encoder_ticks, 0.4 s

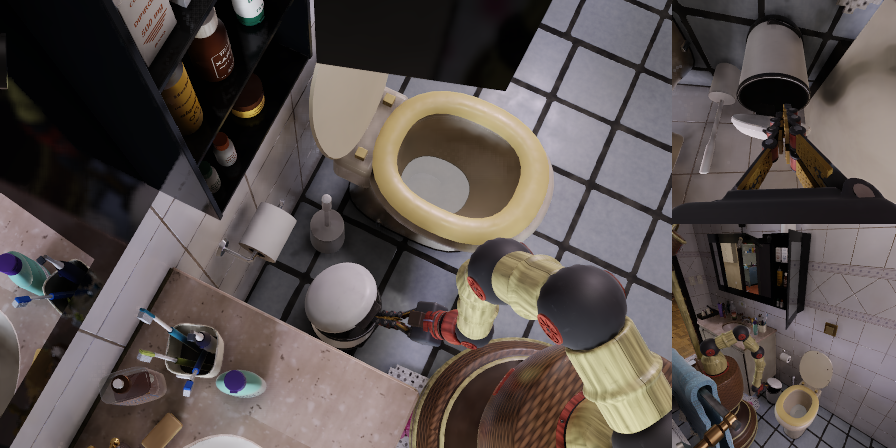R joints 18 72 70 51 -35 -54 -11, 467 -3 308, 64 28 -72, -42 91 -1, 0. Torso joints 120. Camera 397 268 2135, 16 -20 -97, -78 -63 0
2247,2864,2839,2631,1652,1431,1923,0,120

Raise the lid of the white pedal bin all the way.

2210,2743,2833,2704,1663,1466,1972,1,120
